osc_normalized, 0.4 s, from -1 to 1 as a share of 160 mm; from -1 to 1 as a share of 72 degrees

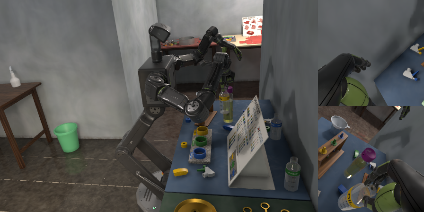R 404 -106 1094, 1 1 -100, 24 97 1, 18, tips 14 31 124, 25 63 125, 5 63 125, -10 43 56, -22 42 51. L 454 288 1143, 11 -3 -99, -97 20 -11, 96, tips 15 12 123, 21 -106 124, 4 -106 125, -13 -107 122, -28 -104 102. Base. Camera 392 -1496 1642, -23 88 -41, 97 20 -11

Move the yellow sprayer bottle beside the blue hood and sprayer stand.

[-0.103, 0.078, -0.548, -0.003, 0.003, 0.213, 0.94, 0.000, 0.000, 0.000, -0.006, -0.005, -0.003, 0.000, 0.000, 0.000, 0.000, 0.000, 0.000, 0.000, 0.000, 0.000, 0.000, 0.000, 0.000, 0.000, 0.000, 0.000, -1.00, 0.000, 0.000, 0.000, 0.000, 0.000, 0.000, 0.000, 0.000, 0.000, 0.000, 0.000, 0.000, 0.000, 0.000, 0.000, 0.000, 0.000, 0.000]
